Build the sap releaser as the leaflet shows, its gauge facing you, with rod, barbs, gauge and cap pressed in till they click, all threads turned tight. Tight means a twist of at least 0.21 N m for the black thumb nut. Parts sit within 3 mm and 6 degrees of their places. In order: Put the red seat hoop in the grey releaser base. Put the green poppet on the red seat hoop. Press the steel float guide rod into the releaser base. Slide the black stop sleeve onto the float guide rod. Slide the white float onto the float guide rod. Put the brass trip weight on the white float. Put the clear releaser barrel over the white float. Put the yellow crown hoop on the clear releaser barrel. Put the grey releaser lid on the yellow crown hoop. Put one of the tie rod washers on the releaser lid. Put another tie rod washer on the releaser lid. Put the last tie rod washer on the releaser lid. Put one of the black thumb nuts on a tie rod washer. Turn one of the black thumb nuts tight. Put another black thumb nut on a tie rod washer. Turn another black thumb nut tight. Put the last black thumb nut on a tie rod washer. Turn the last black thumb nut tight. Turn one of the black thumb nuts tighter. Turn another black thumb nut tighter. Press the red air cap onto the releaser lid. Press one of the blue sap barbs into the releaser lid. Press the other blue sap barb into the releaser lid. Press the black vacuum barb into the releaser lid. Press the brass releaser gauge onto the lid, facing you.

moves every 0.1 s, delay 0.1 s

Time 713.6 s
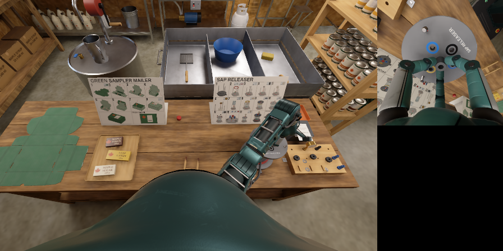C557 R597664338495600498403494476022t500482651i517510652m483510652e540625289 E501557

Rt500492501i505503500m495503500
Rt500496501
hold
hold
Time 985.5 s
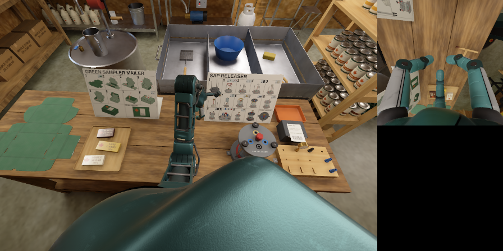C557 R507645361501600501456501410032t500475653i521512652m479512652e495630295 E454557

B500500579
B500500575
B500500571
B500500565
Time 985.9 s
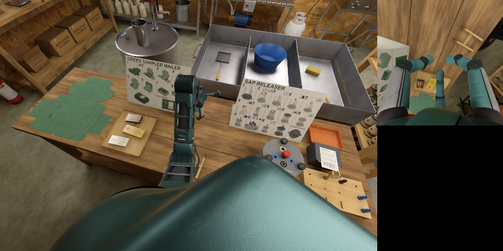C557 R507645361501600501456501410032t500475653i521512652m479512652e495630295 E454557

B500500559
B500500552
R501500500 B500500545
B500500536
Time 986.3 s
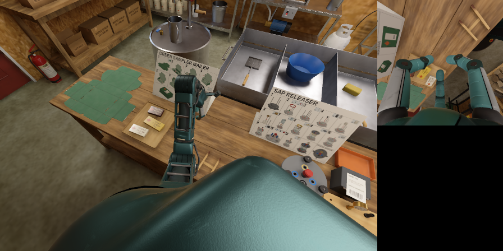C557 R507645361501600501456501410032t500475653i521512652m479512652e495630295 E454557

B500500528
B500500520
R501500500 B500500511
B498500504
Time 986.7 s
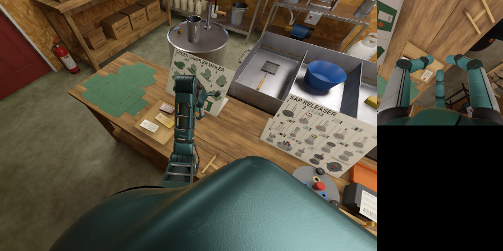C557 R507645362501600501456501410032t500475653i521512652m479512652e495630295 E454557

R501500500 B494500500
B486500499
B478500499
B470500499
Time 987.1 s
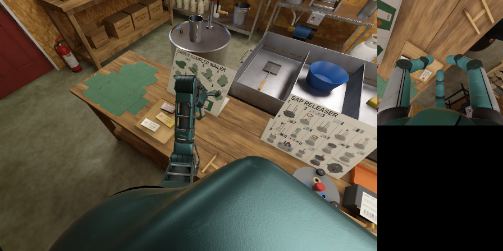C557 R508646361501600500456501410032t500475653i521512652m479512652e496630294 E454557

B463500499
B456500499
B450500500
B445500500
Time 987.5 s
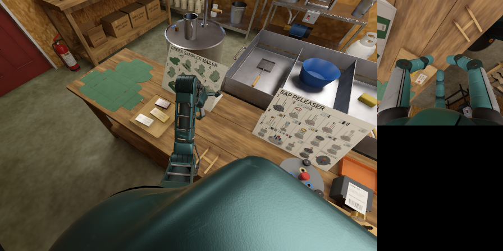C557 R508646361501600501456501410032t500475653i521512652m479512652e495630295 E454557

B440500500
B436500499
B432500499
B430500499
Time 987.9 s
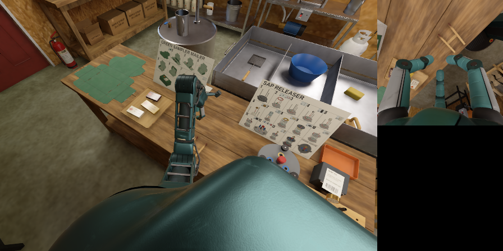C557 R508646361501600501456501410032t500475653i521512652m479512652e495630295 E454557

B429500500
B428500500
B429500499
B430500499
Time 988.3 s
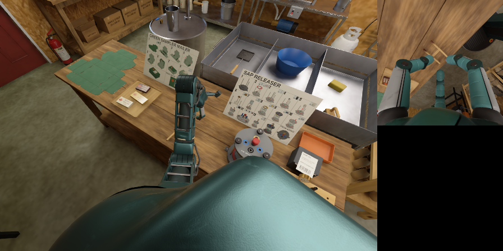C557 R507645362501600501456501410032t500475653i521512652m479512652e495630295 E454557

B432500499
B435500500
B439500500
B444500499
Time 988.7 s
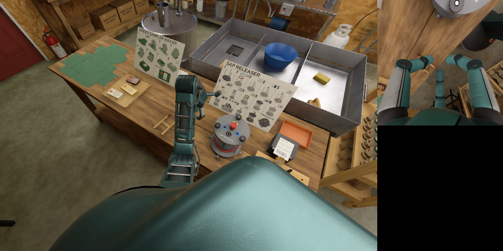C557 R507645362501600501456501410032t500475653i521512652m479512652e495630295 E454557

B449500499
B455500500
B462500500
B469500500
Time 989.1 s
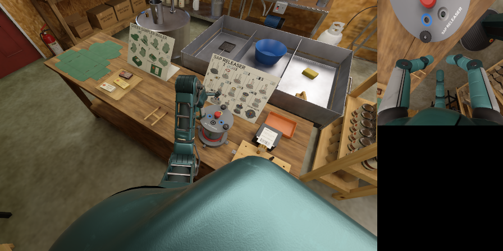C557 R507645362501600501456501410032t500475653i521512652m479512652e494630295 E454557

B476500500
B483500500
B492500500
B498500496
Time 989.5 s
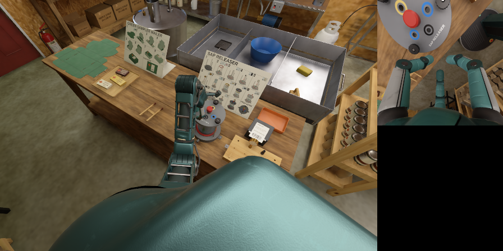C557 R507645362501600501456501410032t500475653i521512652m479512652e494630295 E454557

B500500487
B500500475
B501500463
R503499499 B500500451
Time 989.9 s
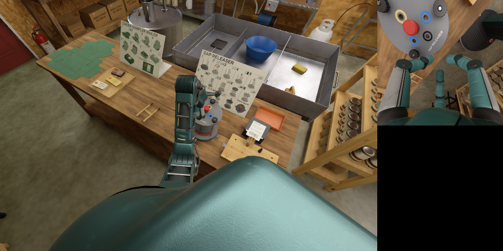C557 R508646361501600501456501410032t500475653i521512652m479512652e496630294 E454557

B500500442
B500500434
R500500500 B500500429
B500500425
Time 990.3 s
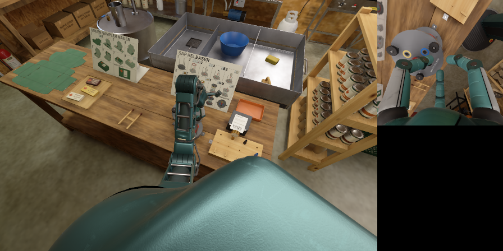C557 R508645362501600501456501410032t500475653i521512652m479512652e495630295 E454557

R501500499 B500500423
B500500423
B500500426
R500500500 B500500431
